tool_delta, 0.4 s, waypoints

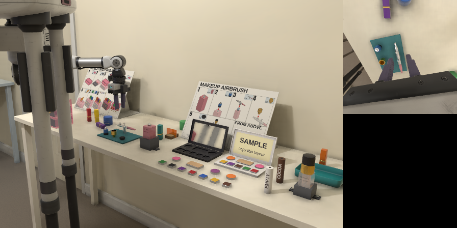R -259 425 1684, 0 100 0, 61 0 79, 32. Base. Camera 1364, 0 27 96, 100 -1 0

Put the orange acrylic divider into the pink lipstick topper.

R406539512499499500495 B500500500
